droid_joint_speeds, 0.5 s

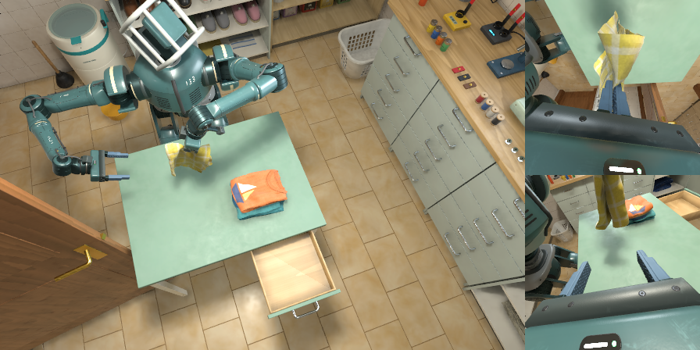R joints 97 93 -95 115 -29 68 -77, 349 -255 1011, 4 90 -44, 100 -4 1, 83. L joints 126 26 -97 95 -44 79 141, 388 0 1109, -9 -36 -93, 96 -29 2, 3. Torso joints 316. Base. Camera 1015 108 2184, -39 11 -92, 26 97 0

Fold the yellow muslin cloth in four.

[-0.05, -0.04, -0.05, -0.03, 0.10, -0.06, -0.12, 0.18, 0.06, 0.09, -0.05, 0.10, -0.01, -0.16, 0.31, 0.98, 0.000, 0.000, 0.000, 0.000]
